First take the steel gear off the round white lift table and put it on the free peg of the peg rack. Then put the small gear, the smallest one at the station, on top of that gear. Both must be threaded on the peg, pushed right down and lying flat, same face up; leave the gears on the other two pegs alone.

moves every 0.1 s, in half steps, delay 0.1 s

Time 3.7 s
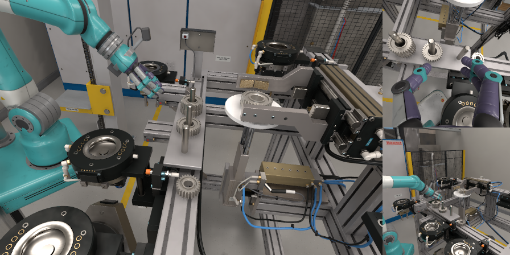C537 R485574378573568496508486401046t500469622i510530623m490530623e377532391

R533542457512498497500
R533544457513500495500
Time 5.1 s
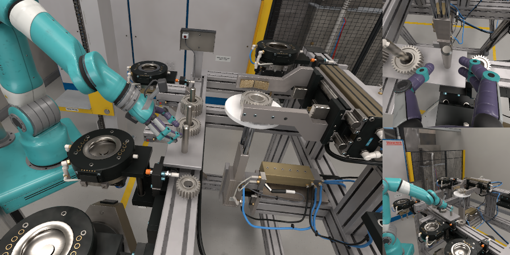C537 R497595363576564506507500400037t500474622i510525623m490525623e398530386

R524550503t500504499i500497500m500497500
R522534502t500514495i500490497m500490497
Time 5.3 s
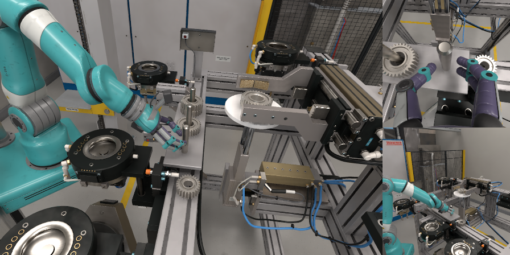C537 R500602363576564506507500400027t500479622i510521623m490521623e406531383

R514516501t500505500i500495500m500495500
hold
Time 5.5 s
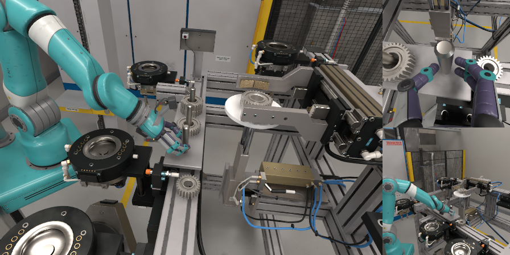C537 R502604363576564505507500400017t500485620i510516622m490516622e408532382

Rt500498501i500502501m500502501
Rt500508497i500495498m500495498
Rt500520491i500485494m500485494
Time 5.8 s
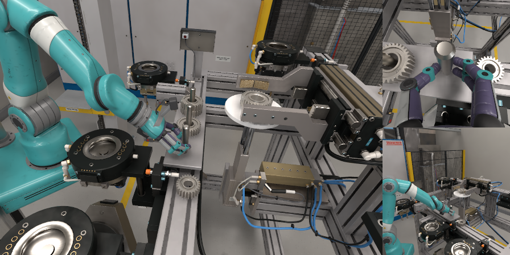C537 R502604363576564505507500400018t500484622i510517623m490517623e408532382

Rt500528484i500478490m500478490
Rm500480491
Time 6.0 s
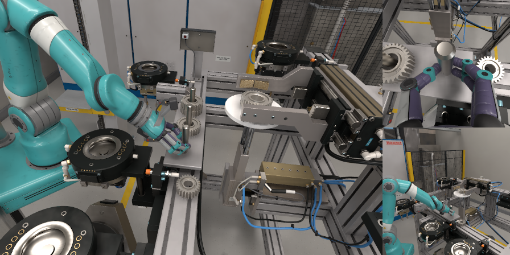C537 R502604363576564505507500400011t500488621i510512621m490513621e408532382

Ri500481491m500480491
Rt500525485i500481492
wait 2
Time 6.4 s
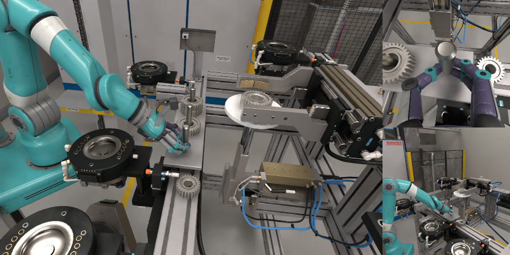C537 R502604363576564505507500400010t500488620i510511622m490512621e408532382

R500498496
R501498494
R499496490
R499496488
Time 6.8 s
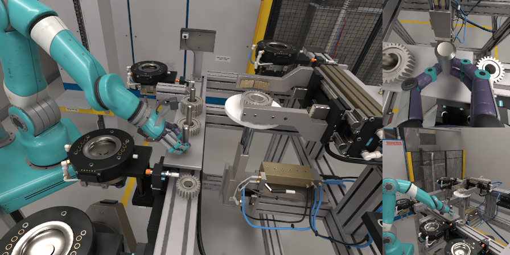C537 R502604363576564506507500400010t500488621i510511622m490512621e408532382

R499494488
R499494488m500483492
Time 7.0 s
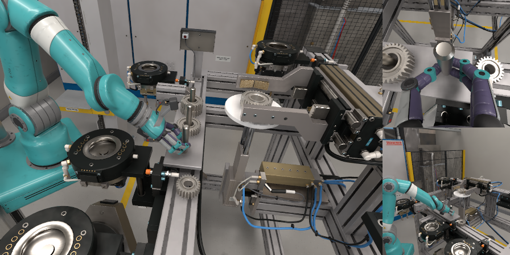C537 R502604363576564506507500400010t500486621i510510622m490511621e408532382

R499494488
R499494488
hold
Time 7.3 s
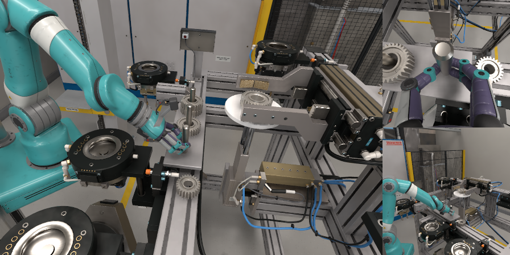C537 R502604363576565506507500400010t500486621i510510622m490510621e408532382

Ri500485492m500485493
hold
R499494486
R500494484
hold
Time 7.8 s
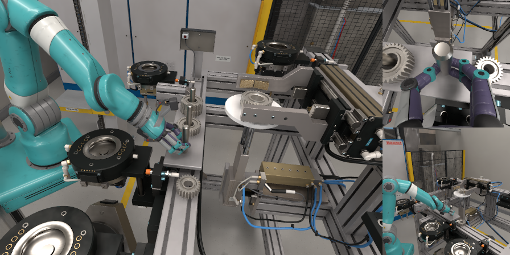C537 R502604362576565506507500400010t500486621i510510622m490510621e408532382

hold
R499496488
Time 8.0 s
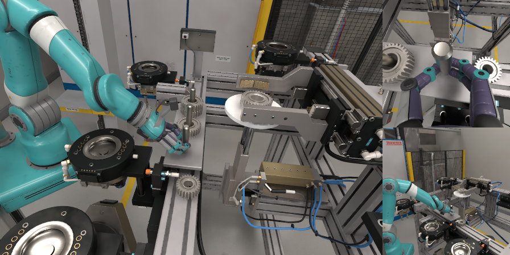C537 R502604362576564506507500400010t500486621i510510622m490510621e408532382

Rm500486494
hold
R499494486
hold
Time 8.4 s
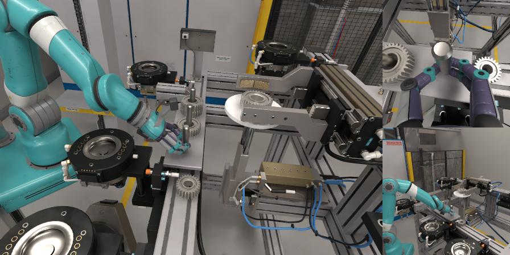C537 R502604362576564506507500400010t500486621i510510622m490510621e408532382

hold
hold
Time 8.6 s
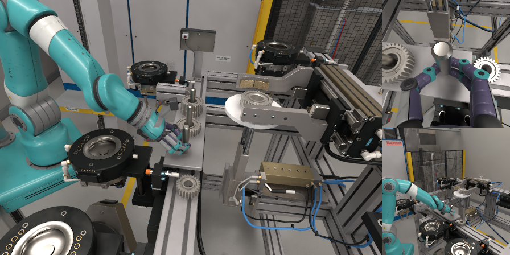C537 R502603362576565506507500400010t500486621i510510622m490510621e408532382

R499498492t500515493i500492496m500493497
R498498496t500499500i500499500m500499500
R498500498t500499500i500501500m500501500
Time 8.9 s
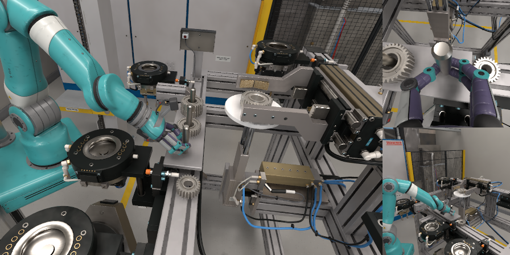C537 R502603362576564506507500400010t500485621i510510622m490510621e408532382

R500500502t500498500i500503500m500503500
R500500504t500498500i500504500m500505500
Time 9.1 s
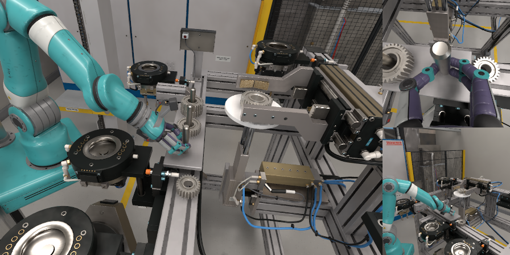C537 R502603361576564505507500400014t500482622i510510622m490510621e408532382

Rt500493500i500511500m500510501
R500500502t500490500i500514501m500513501
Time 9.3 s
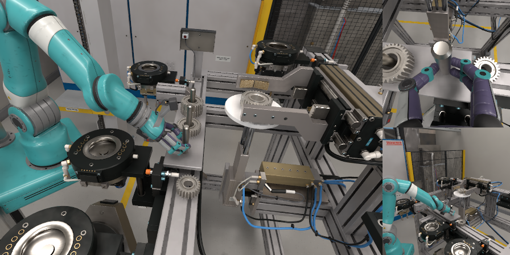C537 R502603362576564505507500400016t500482622i510512622m490512621e408532382

Rt500493500m500511501
Rt500496500
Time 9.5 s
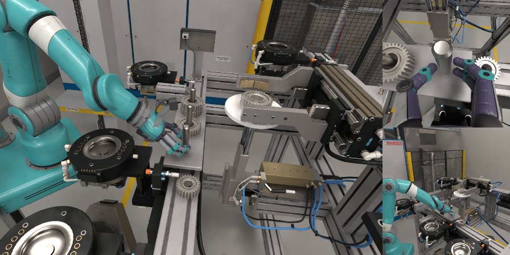C537 R502603362576564505507500400028t500477622i510519622m490519622e408532382

R498496500t500497500i500505500m500505501
R486474499t500489500i500511500m500512500
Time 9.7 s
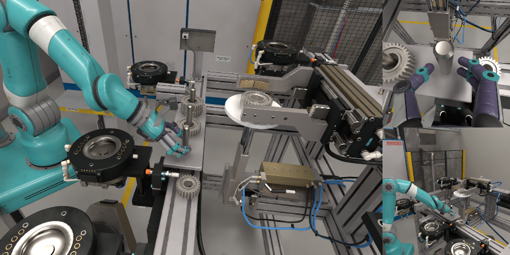C537 R502603362576564505507500400038t500473622i510526623m490525623e408531382

R474448497502500500500t500481500i500519500m500520500
R468424499506500501500t500478500i500522500m500523500
